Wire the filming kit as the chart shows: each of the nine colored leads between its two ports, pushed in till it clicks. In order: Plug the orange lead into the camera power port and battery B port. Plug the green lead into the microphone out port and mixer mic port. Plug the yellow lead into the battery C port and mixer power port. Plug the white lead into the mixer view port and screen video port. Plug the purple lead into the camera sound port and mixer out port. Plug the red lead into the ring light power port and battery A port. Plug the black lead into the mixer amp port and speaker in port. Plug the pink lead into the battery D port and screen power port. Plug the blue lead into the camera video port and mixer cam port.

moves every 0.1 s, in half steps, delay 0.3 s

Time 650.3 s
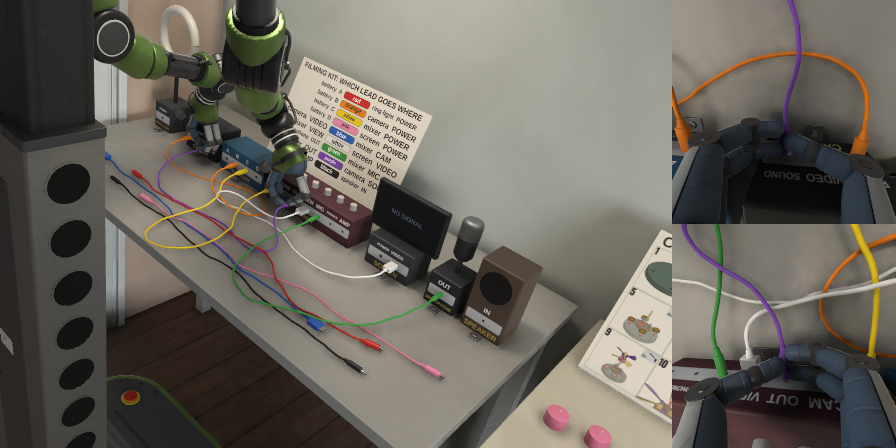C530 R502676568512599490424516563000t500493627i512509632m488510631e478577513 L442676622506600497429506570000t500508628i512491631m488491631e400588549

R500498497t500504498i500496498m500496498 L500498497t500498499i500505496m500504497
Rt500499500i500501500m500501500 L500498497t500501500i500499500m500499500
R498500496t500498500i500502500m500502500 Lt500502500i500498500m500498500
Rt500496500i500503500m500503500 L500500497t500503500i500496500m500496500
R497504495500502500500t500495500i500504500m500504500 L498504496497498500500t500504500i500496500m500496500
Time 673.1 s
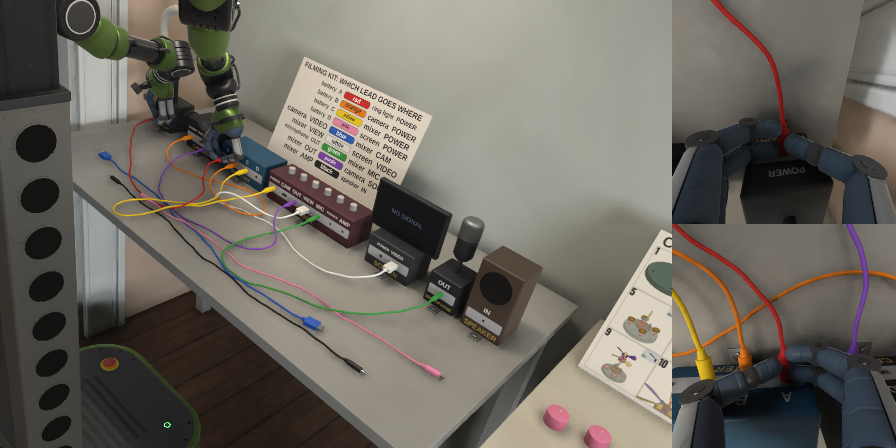C530 R456676612493600502421493561003t500490627i512510630m488511631e450566554 L403676660491599513433484572002t500509626i512489630m488489631e376588574

R497500495 L497500495
hold
L498500496
hold
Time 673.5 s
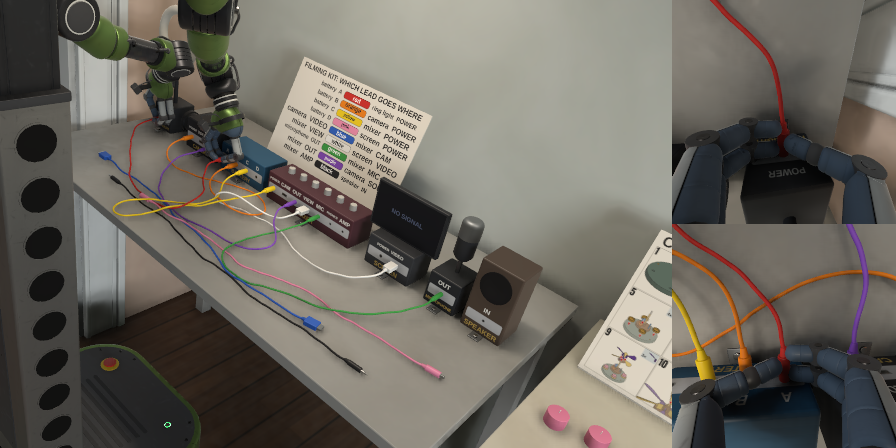C530 R455677612493600503421493561003t500490627i512510630m488510631e450568552 L403676660492599514433484572002t500509626i512489630m488489631e376588574

hold
Rt500508495i500492495m500491495 Lt500493497m500509495
R501498498t500502498i500498497m500497497 Lt500499500i500503497m500503497
Rt500495502i500504500m500504500 L500498497t500506503i500496499m500497499
Rt500493503i500507501m500506500 Lt500509504i500494500m500494500
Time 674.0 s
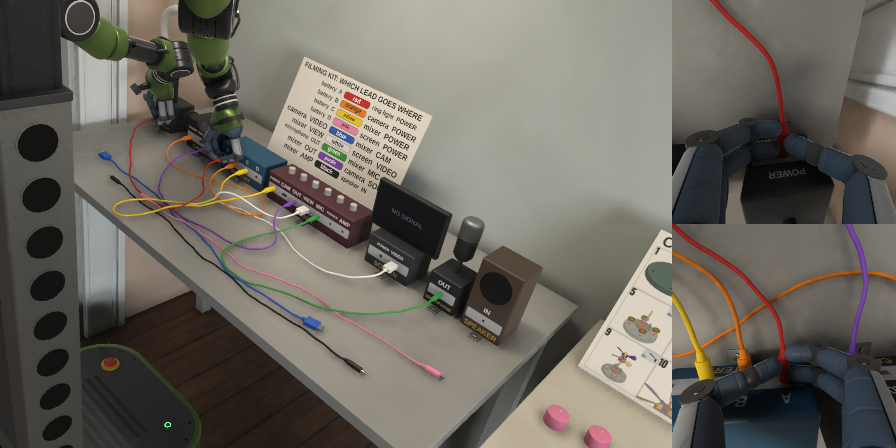C530 R455677612493600503421493561003t500489627i512510630m488510631e450569551 L403677659492599514433484572002t500509626i512489631m488489631e376588573

R500494497t500493503i500507501m500506500 L498494499t500509503i500494500m500494500
R500488497t500496502i500504501m500503500 L500490500t500505502i500497501m500497501
R500476494t500500501i500501500 L500484497t500501500
R500466487t500501500i500499500m500499500 L498478493t500499500i500501500m500501500
